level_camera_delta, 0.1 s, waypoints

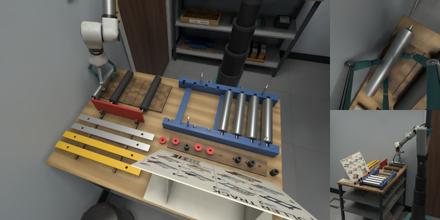R -372 650 649, -22 97 7, 92 23 -31, 70, tips 0 -18 199, 45 29 199, -45 29 200. Base. Camera 683, -6 82 57, 100 7 0

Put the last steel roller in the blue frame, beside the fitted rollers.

R501500500501500500485t500513495i493493501m506493500 B500500500
